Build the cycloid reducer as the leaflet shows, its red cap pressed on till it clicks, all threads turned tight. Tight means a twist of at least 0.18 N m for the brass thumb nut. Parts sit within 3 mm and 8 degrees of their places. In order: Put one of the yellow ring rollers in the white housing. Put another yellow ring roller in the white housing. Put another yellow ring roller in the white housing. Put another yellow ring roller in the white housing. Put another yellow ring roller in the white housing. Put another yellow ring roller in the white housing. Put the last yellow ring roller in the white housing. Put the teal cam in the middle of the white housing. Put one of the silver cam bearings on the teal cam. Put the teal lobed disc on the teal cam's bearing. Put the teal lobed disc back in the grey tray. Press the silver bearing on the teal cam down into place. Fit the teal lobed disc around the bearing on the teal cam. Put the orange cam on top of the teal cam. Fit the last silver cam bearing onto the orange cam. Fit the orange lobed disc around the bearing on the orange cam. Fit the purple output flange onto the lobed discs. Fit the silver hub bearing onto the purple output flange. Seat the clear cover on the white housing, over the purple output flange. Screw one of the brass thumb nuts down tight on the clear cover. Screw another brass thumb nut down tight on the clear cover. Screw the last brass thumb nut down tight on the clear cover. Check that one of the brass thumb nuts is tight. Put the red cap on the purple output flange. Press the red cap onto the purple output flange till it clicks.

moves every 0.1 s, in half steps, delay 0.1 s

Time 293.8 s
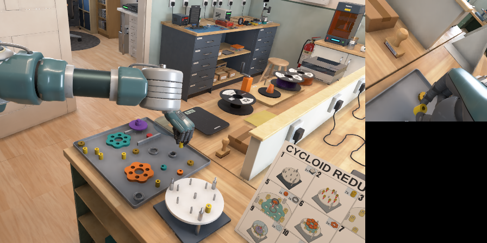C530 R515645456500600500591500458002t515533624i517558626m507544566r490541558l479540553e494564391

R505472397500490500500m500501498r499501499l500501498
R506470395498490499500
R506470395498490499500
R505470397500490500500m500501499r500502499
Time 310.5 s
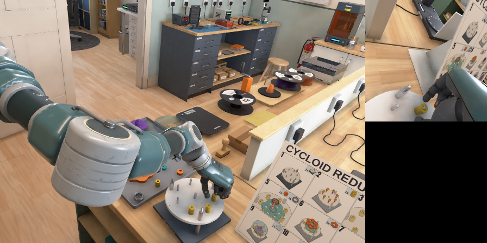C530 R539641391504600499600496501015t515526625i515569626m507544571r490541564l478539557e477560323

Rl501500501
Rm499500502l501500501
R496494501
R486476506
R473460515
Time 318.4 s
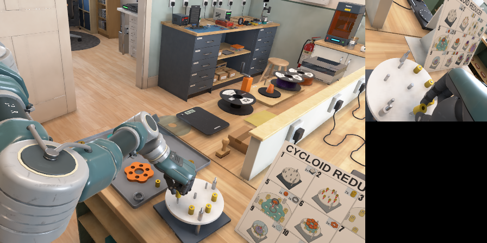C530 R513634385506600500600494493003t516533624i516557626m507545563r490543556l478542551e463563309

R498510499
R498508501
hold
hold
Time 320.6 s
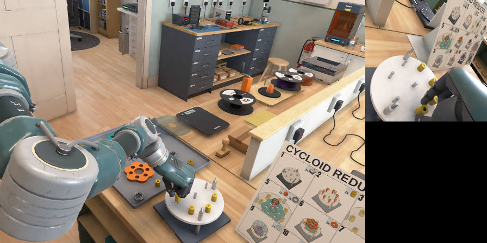C530 R512636386505600500600495493008t516530624i516561626m507545563r490543556l478542551e465562311

R459472592499500504500m500499507r500498507l501498506
R454492599499500504500m500500506l500499503
R455514597499500504500r500500504l500500503
R460534586499500504500i500499500m500501503r500500502l500500502
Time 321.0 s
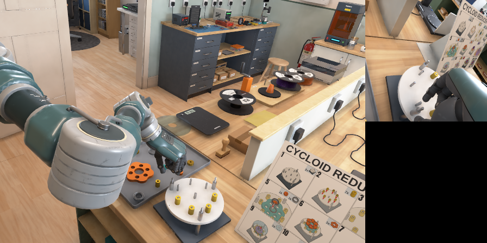C530 R505630403503600500600497493015t515526624i515568625m507543569r490541562l478540556e478560325

R469560562m500500502r500500502
R481578538m500500502
R489578516m500500502r500500502l501500501
R494564505
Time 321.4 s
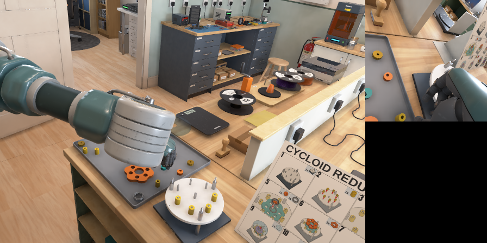C530 R499642417501600499600499493015t515526624i515568625m507544572r490541565l478540558e489562344

R496536501l500499501
R496512501l500499501e503498505
hold
hold
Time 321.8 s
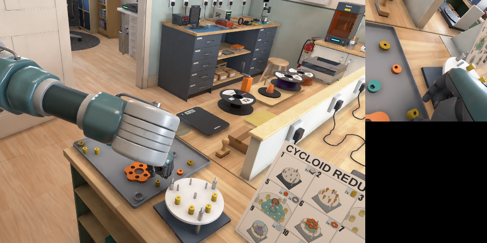C530 R498651418501600500600499493015t515526624i515568625m507544573r490541566l478539559e491565348

R496514499501500502500
R494530498
R494536498
R496530501
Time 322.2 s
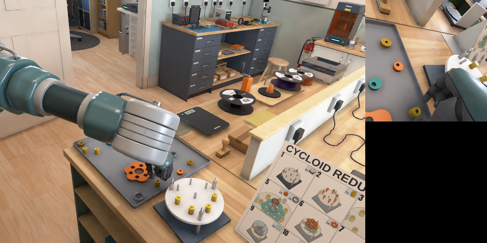C530 R498654417500600500600500493015t515526624i515568625m507544573r490541566l479539560e491565349

R496516501
hold
hold
R498498499t500503500i500498500
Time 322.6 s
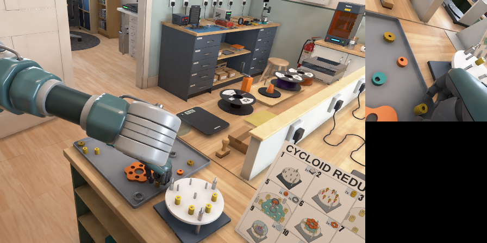C530 R497658418500600500600500493015t515526624i515568625m507544573r490541566l479539560e491567351

Rt500505500i500495500
hold
Rt499504500i500495500
Rt499504500i500495500
Rt500504500i501495500
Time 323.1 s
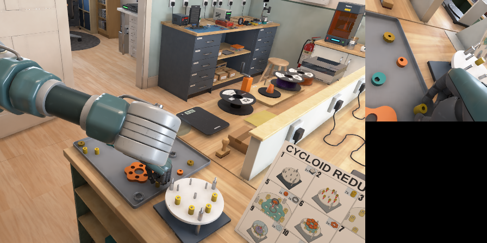C530 R497658418500600500600500493007t515531624i515563625m507544574r490541566l479539560e491567350

Rt500502500i500497500
Rt501505498i501495498r500500499
Rt501510496i501490496m500500497r500500497l501500498
Rt501514495i502486495
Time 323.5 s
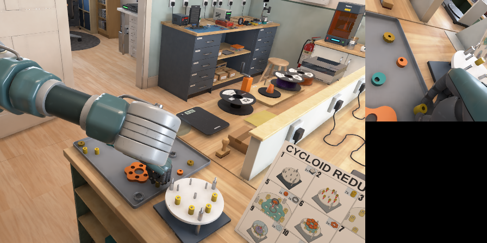C530 R497658418500600500600500493005t515532625i516560626m507544574r490541566l479539560e491567350

R498494499m500500497r500500497l501500497
R501474498500502500500m500500497r500500497l501500497
R507450496500506500500m500500497r500500497
R526430489500516500500m500500497r500500497l500500498
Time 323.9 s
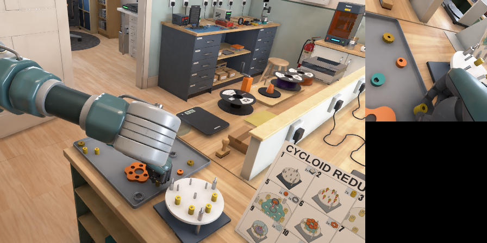C530 R498656417500600500600500492003t515534624i516559625m507544570r490540563l479539556e491566349

R545420480500526500500m500500497r500500497l500500498
R567424472500538500500
R580432467500544500500m500500497r500501497l500501498
R587438465500548500500
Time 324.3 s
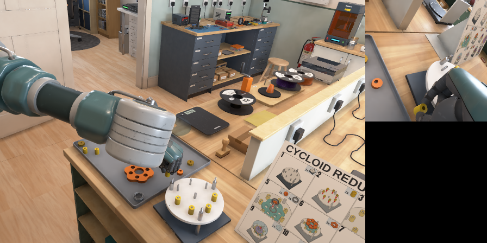C530 R507641414500600501597500475003t515534624i516559625m507544566r490540559l479539554e489561343

R590442464498548499500m500500497l500501498e499480498
R590452462499550498500m500501498r499501499l500501499e502482509
R585468465499548498500e508490517
R558504473499534498500e508502521
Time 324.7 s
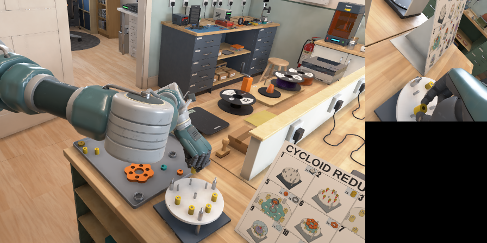C530 R526629406500600501583501444003t515534624i516559625m507545563r490541557l479540552e488557342

R529532486498518499500r500501499l500501499
R508530494
R500512500
hold
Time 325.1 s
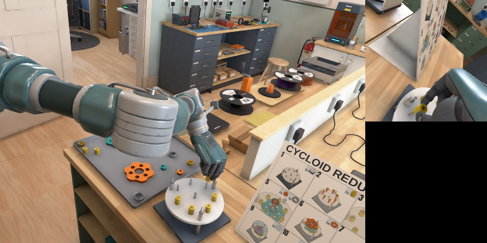C530 R535633402499600500572500431003t515534624i516559625m507545563r490542556l478542551e490558345

hold
hold
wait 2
R494502498499500496500
R490506497496500493500
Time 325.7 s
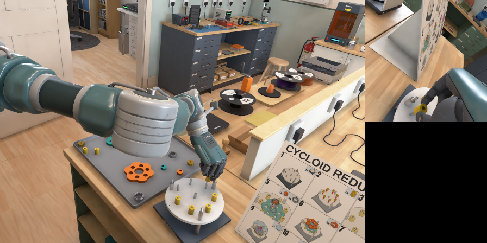C530 R535633403500600500572500431003t515534624i516559625m507545563r490543556l478542551e490558346

R490508497
R496508501
R498510499
R498510499
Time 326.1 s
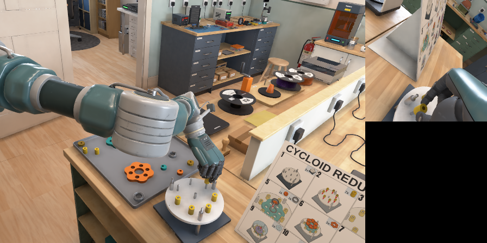C530 R534635402503600498572496431003t515534624i516559625m507545563r490543556l478542551e490559346

R496506501
R496502501
hold
hold
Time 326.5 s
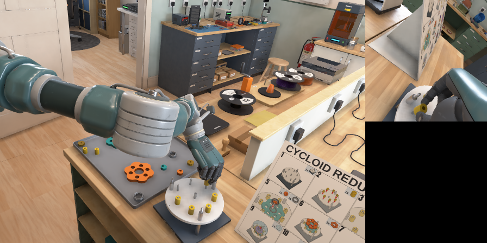C530 R534637402503600498572496431003t515534624i516559625m507545563r490543556l478542551e490559347

R498506499
R498512499
R498516499
R498516501
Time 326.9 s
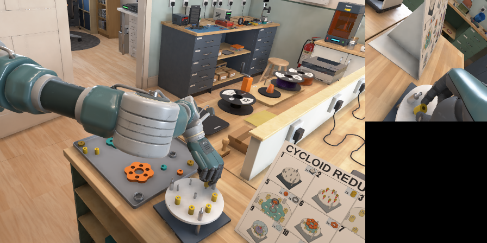C530 R534638402503600498572496431003t515534624i516559625m507545563r490543556l478542551e490560347

R498512501
R498508501
hold
hold
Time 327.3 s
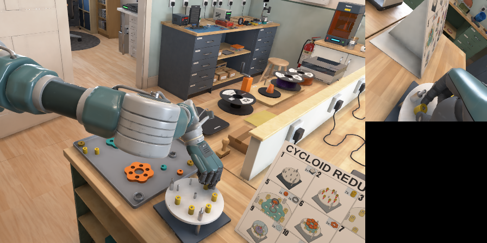C530 R534641402503600498572496431003t515534624i516559625m507545563r490543556l478542551e491561348

hold
Rt500506499i501493498
R496498499t500501500i500499500
Rt500499500i500501500
Rt500499500i500502500
Rt500498500i500502500
Rt500497500i500502500
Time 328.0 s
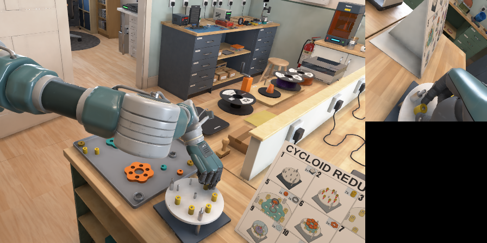C530 R534641402503600498572496431006t515532624i516561626m507545563r490543556l478542551e491561348

Rt500494500i499506500m500498503r500500503l500499503
Rt500496500m500499503r500499504
Rm499499507r500497504l501498506
Rt500499500r500498505l500499504
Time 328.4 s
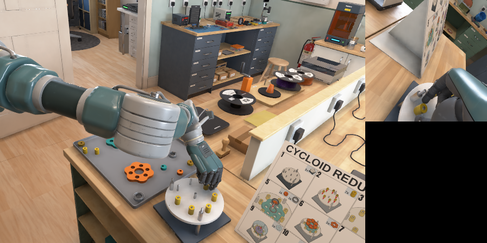C530 R534641402503600498572496431013t515527624i515566626m507544565r490542558l478541553e491561348

Rm500500503r500500504l500500503
R498496499m500500502r500500504l500500502
R493486504m500500502
R483468508r500500502
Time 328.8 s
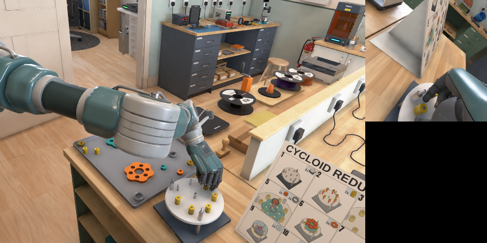C530 R534641402503600498572496431014t515526624i515568626m507544570r490540564l478540557e491561348

R461464520m500500502l501500501
R431476536m500500502r500500501
R409492548m500500502
R401504552m500500502l500499501e514502544
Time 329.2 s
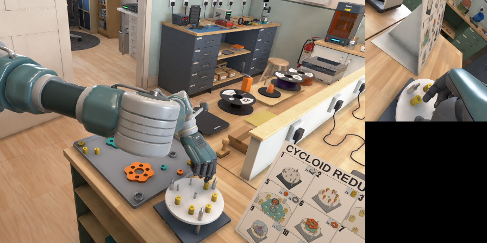C530 R527635406503600498572496431014t515526624i515568626m506543572r490540566l479540559e491559348

R399510552501500502500e514502552
R399512552
R399512552
R399512552
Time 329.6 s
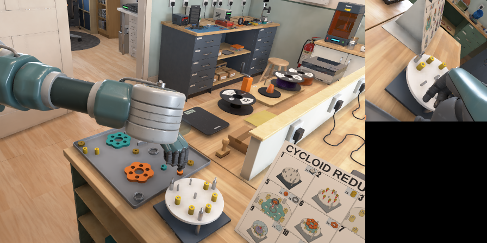C530 R506637417503600499572497431014t515526624i515568626m507543574r490540566l479539560e494560359

R399512552501500502500e508510579
R399512552e504498595
R401512552e501482604
R399512552
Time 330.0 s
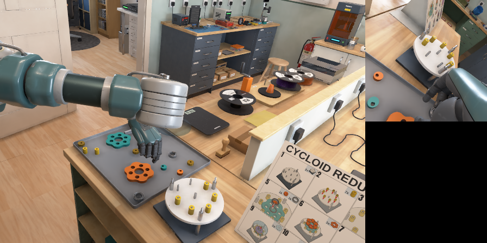C530 R486640427502600499572498431014t515526624i515568626m507543574r490540566l479539560e495562376

R400510550e484488612
R400510550501500502500e475484616
R401512552e467488613
R401514552e461508603
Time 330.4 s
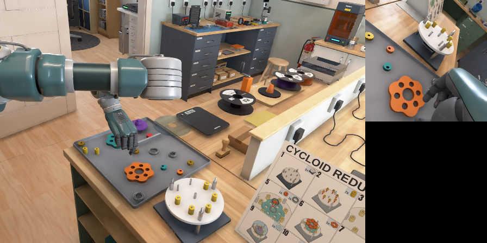C530 R466642438501600499572499431014t515526624i515568626m507543574r490540566l479539560e492559400

R402512551501500502500e451500604
R404516549e447506595
R419524543e451524575
R441536531e465536548
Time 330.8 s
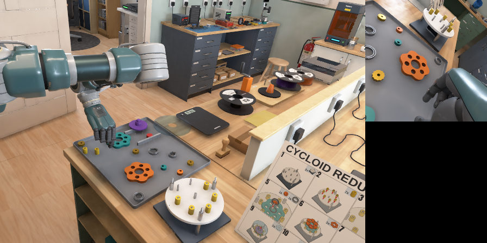C530 R446645448500600500572500431014t515526624i515568626m507543574r490540566l479539560e482560422

R466532515e478530527
R486516504502500501500e491512510
hold
hold
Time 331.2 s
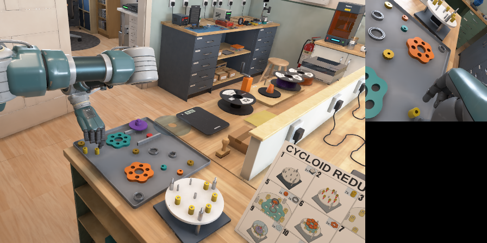C530 R437651453500600500572500431014t515526624i515568626m507543574r490540566l479539560e476566430

hold
R496516501
R496530499498502501500
R496536499
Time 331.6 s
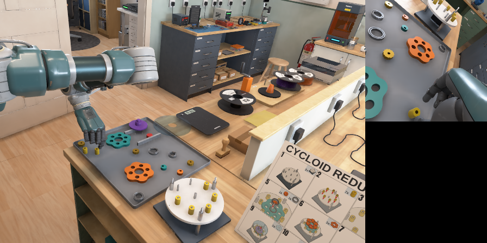C530 R437652453500600501572501431014t515526624i515568626m507543574r490540566l479539560e476566430

R498528499
R496516499
hold
hold
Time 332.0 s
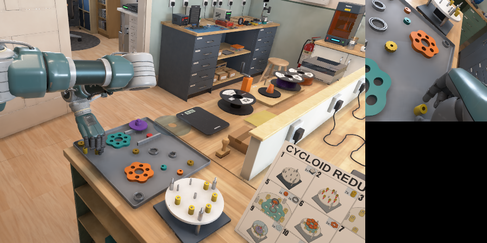C530 R437658452499600499572500430014t515526624i515568626m507543574r490540566l479539560e475570430

hold
Rt500504500i500494500
hold
Ri501494500
Rt500503501i501493500
